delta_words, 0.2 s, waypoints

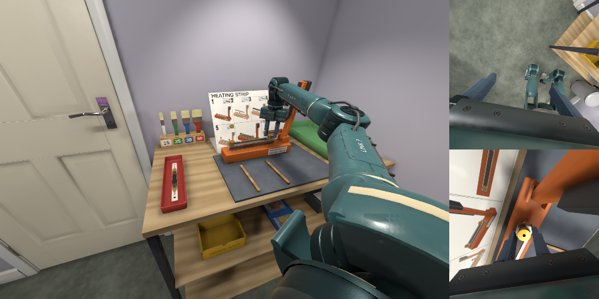R 213 279 637, 0 100 0, 80 0 -60, 31. L -394 165 -70, 0 100 0, 74 0 67, 110. Base. Head -42 29. Camera 385, 0 49 87, 100 0 0

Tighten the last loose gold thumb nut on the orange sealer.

R right 0 ccw 22 close 13 L right 0 B500500500
